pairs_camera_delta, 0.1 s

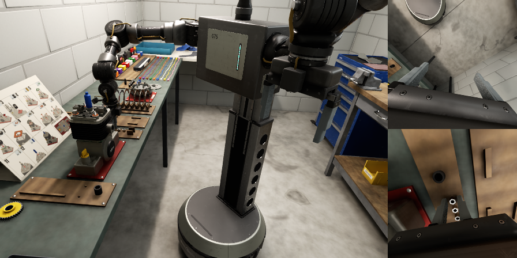R -398 -5 1196, -4 87 49, 7 -48 87, 24. L 192 -12 483, -5 87 49, 63 40 -66, 110. Base. Camera 1442, 5 -87 -49

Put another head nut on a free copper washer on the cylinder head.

R: position x=-1 y=+4 z=+2 rotation rx=-0.1 ry=+0.0 rz=+0.0 | L: position x=+0 y=+0 z=+0 | base forward=+0 left=+0 turn_left=+0.0
